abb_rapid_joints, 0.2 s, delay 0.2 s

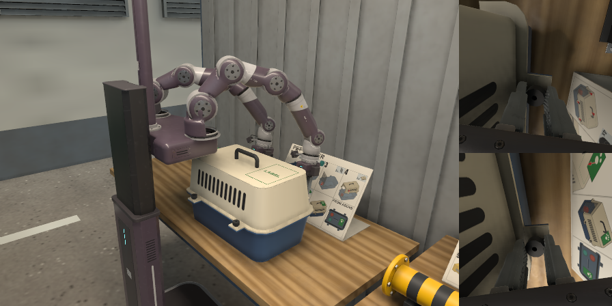R joints 29 40 53 55 -9 41 65, 394 -399 169, -20 -1 -98, 98 6 -20, 25. L joints -41 64 20 59 10 48 -63, 387 -138 166, -21 1 -98, 97 -11 -21, 26. Torso joints 882. Base. Camera -601 -1227 780, 57 75 -33, 80 -61 0
T_ROB_R: MoveAbsJ [28.8,40.3,53.0,55.4,-9.0,41.4,65.1], vmax, fine, tool0;
T_ROB_R: g_MoveTo 25.1;
T_ROB_L: MoveAbsJ [-41.3,63.7,19.7,59.2,10.4,47.5,-62.9], vmax, fine, tool0;
T_ROB_L: g_MoveTo 25.5;
Set_torso [881.6];
Set_base [0.0,0.0,0.0];

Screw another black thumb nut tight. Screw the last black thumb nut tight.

T_ROB_R: MoveAbsJ [28.7,39.8,54.2,54.3,-9.1,41.9,113.2], vmax, fine, tool0;
T_ROB_R: g_MoveTo 15.1;
T_ROB_L: MoveAbsJ [-41.2,62.8,21.4,58.2,10.9,47.5,-110.9], vmax, fine, tool0;
T_ROB_L: g_MoveTo 15.5;
